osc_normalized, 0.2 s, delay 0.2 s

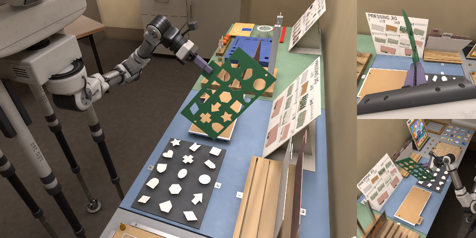R 652 242 324, 79 0 -61, 19 -95 25, 4. Base. Camera 896 -564 786, -33 70 -63, 93 37 -8

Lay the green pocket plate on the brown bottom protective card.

[-0.079, 0.154, -0.136, -0.227, -0.126, 0.131, 1.00, 0.000, 0.000, 0.000]
